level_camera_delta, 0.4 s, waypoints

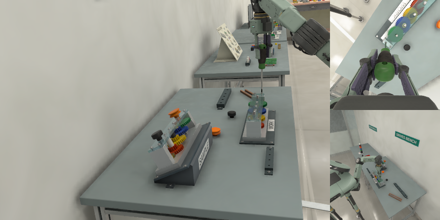R 391 291 1478, 0 100 0, -93 0 -38, 33. Base. Camera 568, -4 32 95, 99 11 0

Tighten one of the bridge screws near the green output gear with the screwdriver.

R500500505500394500468
